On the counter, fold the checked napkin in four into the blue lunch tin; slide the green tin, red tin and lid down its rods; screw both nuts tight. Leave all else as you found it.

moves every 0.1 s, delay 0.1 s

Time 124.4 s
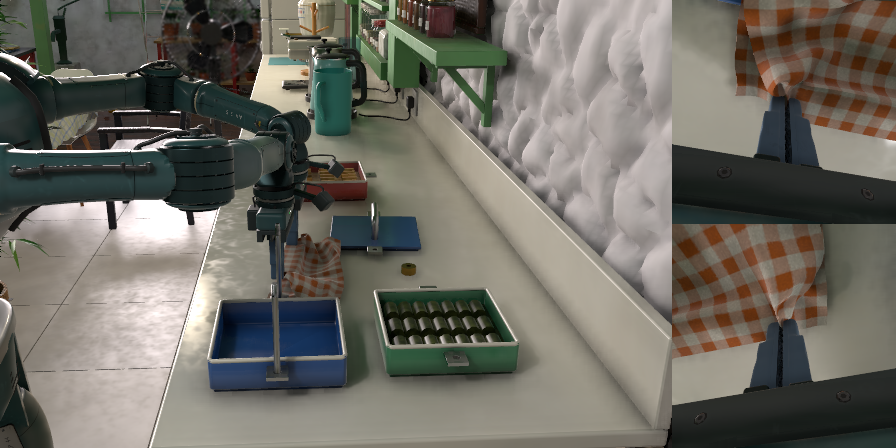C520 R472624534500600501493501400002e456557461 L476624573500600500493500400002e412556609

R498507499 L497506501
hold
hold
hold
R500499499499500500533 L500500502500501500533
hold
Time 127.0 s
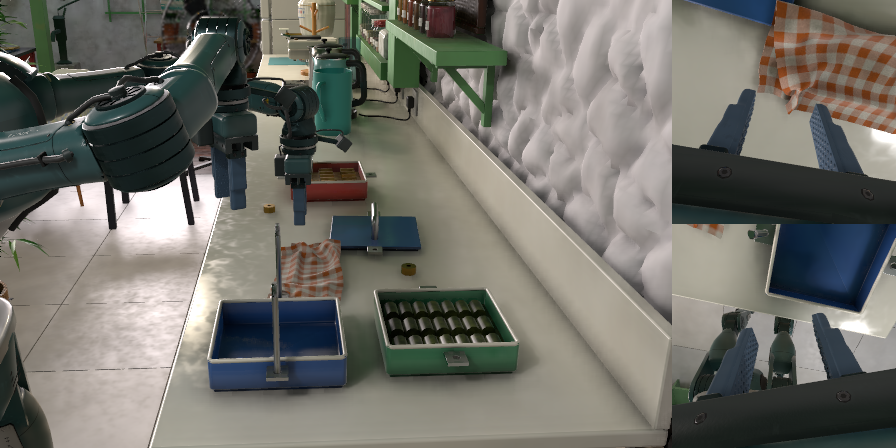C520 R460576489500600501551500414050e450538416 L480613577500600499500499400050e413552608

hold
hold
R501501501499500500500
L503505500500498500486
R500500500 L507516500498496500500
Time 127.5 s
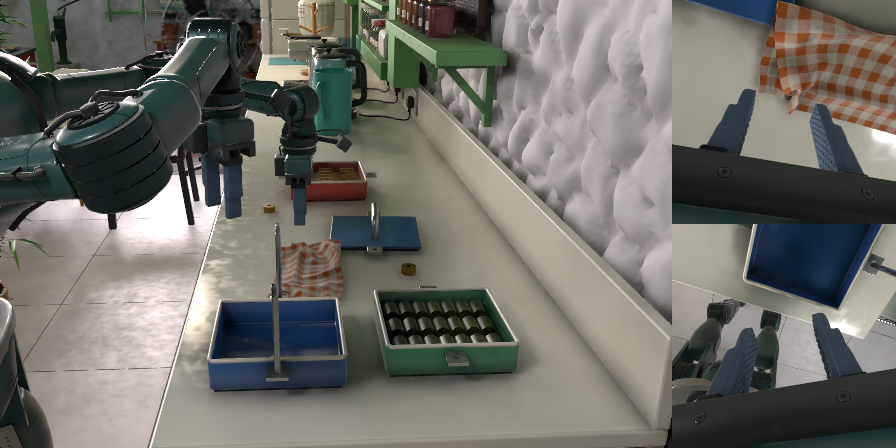C520 R459576483500600501557501418050e448539410 L480613577500600500500500400050e413552608

R500500500 L510525500496495500500
L512527500496495500500
L511524501497496499500
L508521500498497499500
L504517500
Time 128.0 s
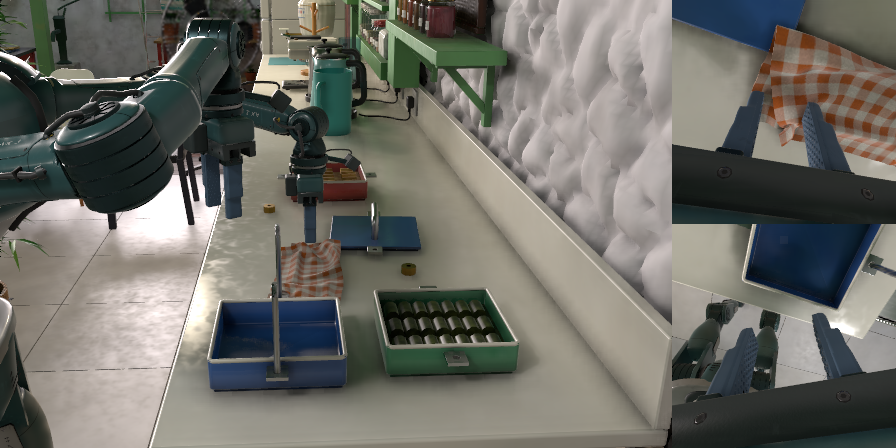C520 R459576483500600500557500418050e448539411 L485624578500600494508494400036e416558605

L502514500499499500500
L500510501
L500504500
L500503499500500500490
L500503497500500500490
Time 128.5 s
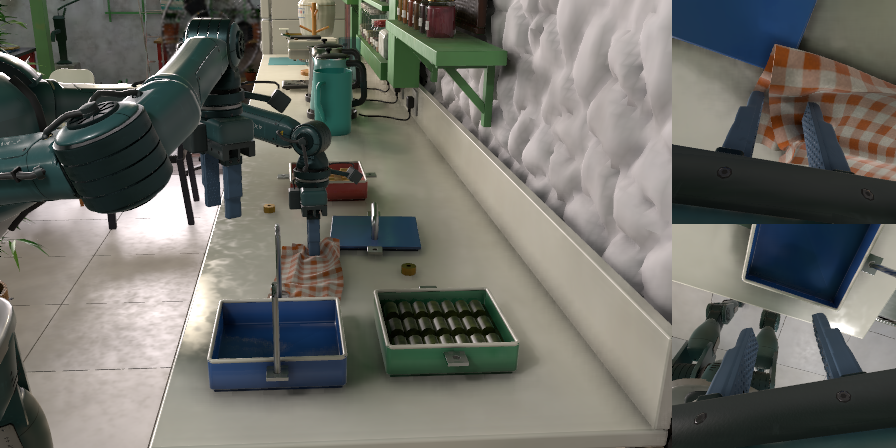C520 R459576483500600500557500418050e448539411 L487629578500600493509493401036e416561603

L500503496500501500490
L500503495500501500490
L500503494500500500490
L500503494499500500490
L499502496499500501492
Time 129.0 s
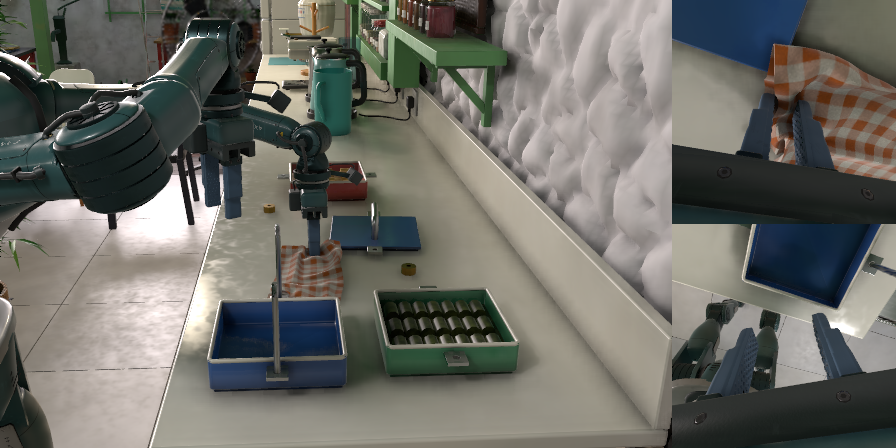C520 R459576483500600500557500418050e448539411 L487630576501600494509494401017e417561603

L499502498499500501493
L499502499500500500495
L499502500500500500500
L500498499
L500491497
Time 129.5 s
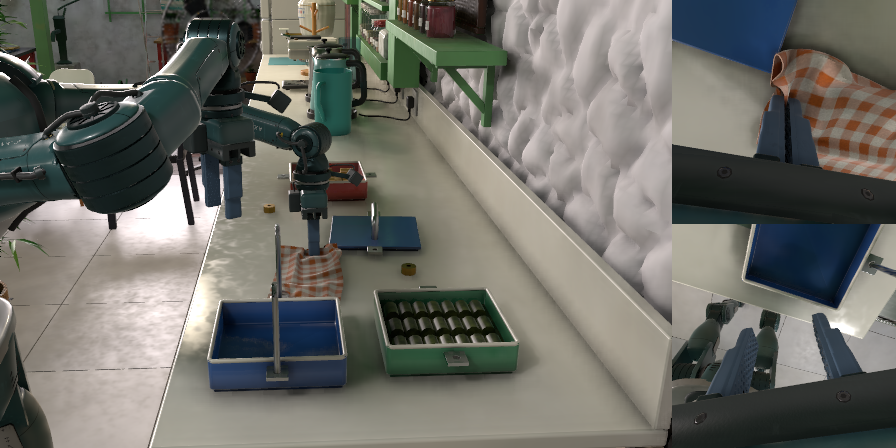C520 R459576483500600500557500418050e448539411 L487630575501600493509493401002e417561602

L500485495
L500482495
L500482496
L501482496
L501486496
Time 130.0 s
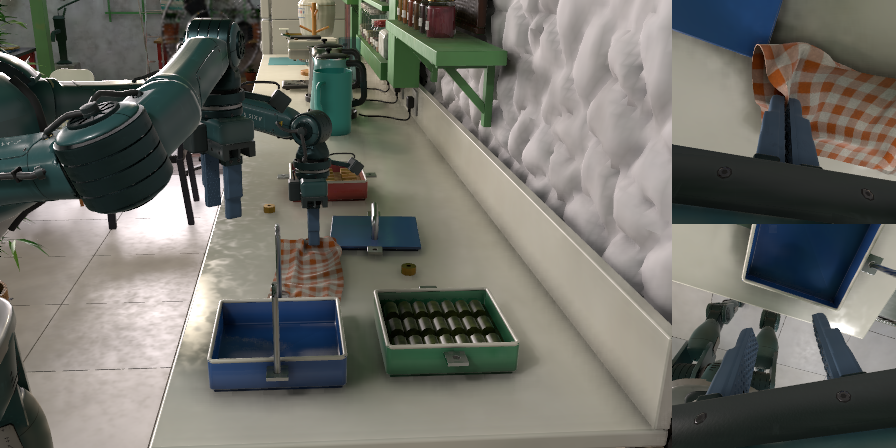C520 R459576483500600500557500418050e448539411 L487623573500600493509493401002e417558602

L500493497
hold
hold
hold
L499493491501502500500e502491496
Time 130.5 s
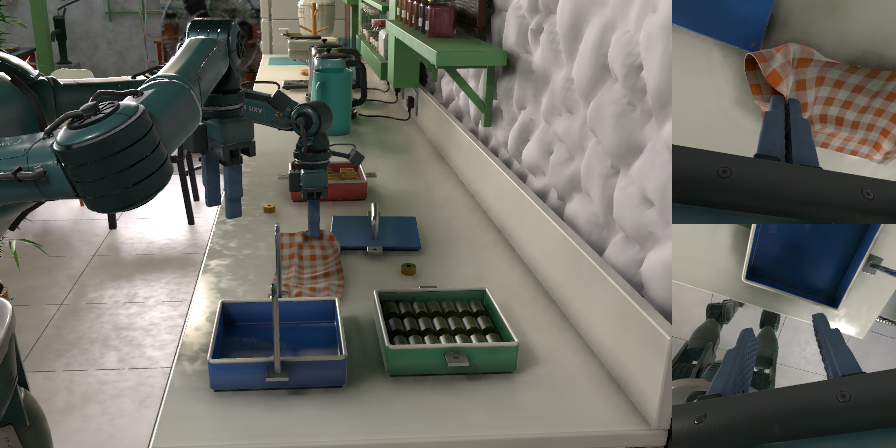C520 R459576483500600500557500418050e448539411 L487619572500600493509493401002e418556602

L497486481502504500500e504487494
L496483475503504500500
L496486474503504500500
L496490473504505501500
L496493471504505501500
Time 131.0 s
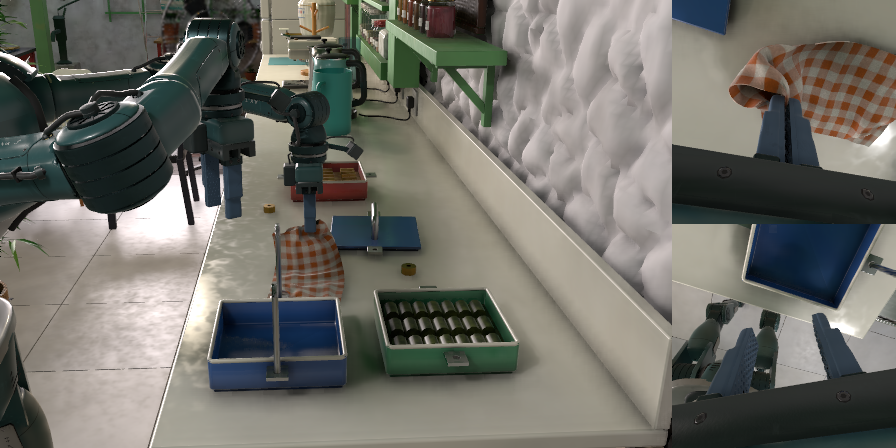C520 R459576483500600500557500418050e448539411 L485613561500600497503497400002e420552599

L496498470504505500500
L496502470504505500500
L495507471504505500500
L495512473503505500500
L495515475503505500500
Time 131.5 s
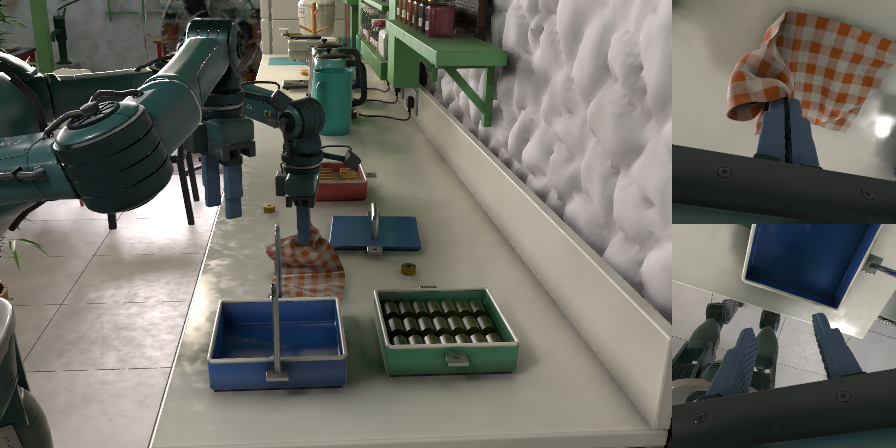C520 R459576483500600500557500418050e448539411 L483613546500600505494505400002e425550590

L496516477502504500500
L497517480502503499500
L498518484502503499500
L497518485501503500500
L498516488501503500500
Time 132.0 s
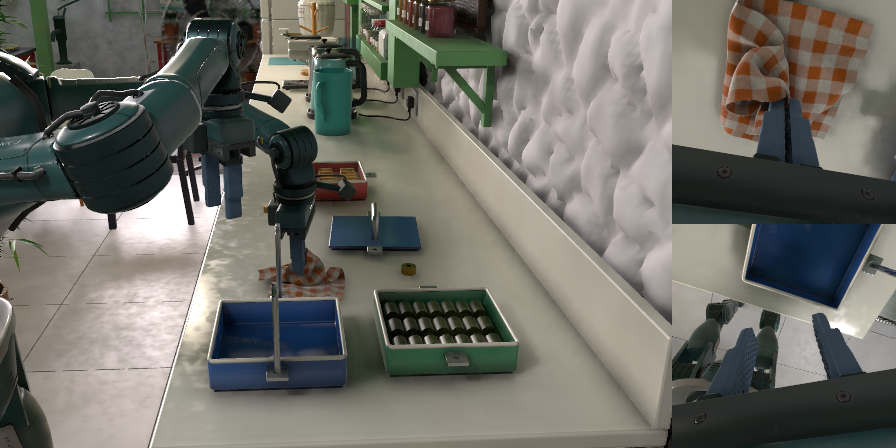C520 R459576483500600500557500418050e448539411 L481622535501600509487509401002e428554582

L499511493
hold
hold
L500499500
hold
hold
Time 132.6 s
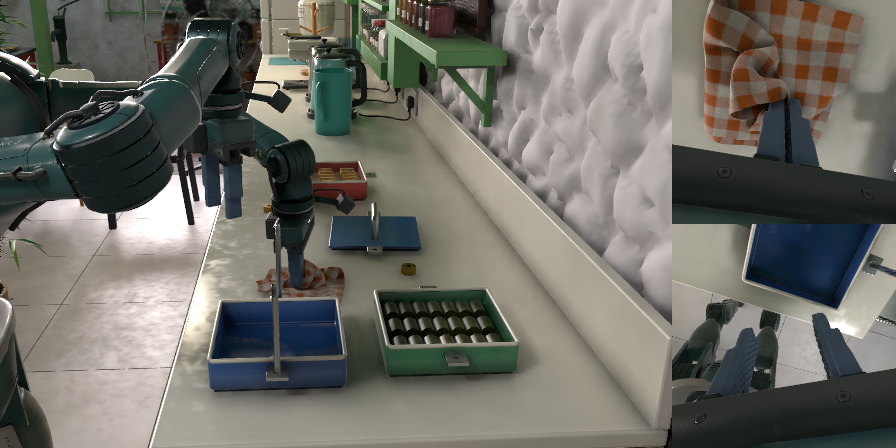C520 R459576483500600500557500418050e448539411 L481626533501600510485510402002e429556579

hold
L500500500500500500538
hold
hold
hold
hold
